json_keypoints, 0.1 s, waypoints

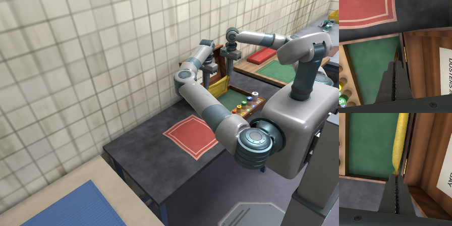R 629 -399 162, 0 0 -100, 100 -1 0, 3. L 631 -176 162, 0 0 -100, 100 -1 0, 3. Base. Camera -178 769 933, 62 -49 -61, -67 -74 -8
{"right": {"points": [629.2, -398.8, 282.3, 618.0, -398.8, 162.3, 640.8, -398.9, 162.3]}, "left": {"points": [630.6, -176.5, 282.5, 641.9, -176.4, 162.5, 619.1, -176.2, 162.5]}, "base": [0.0, 0.0, 0.000]}

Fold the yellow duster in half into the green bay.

{"right": {"points": [602.2, -399.1, 251.8, 589.9, -398.8, 131.8, 615.7, -398.9, 131.9]}, "left": {"points": [603.3, -175.8, 251.3, 616.5, -175.8, 131.3, 590.5, -175.5, 131.3]}, "base": [0.1, 0.1, 0.000]}
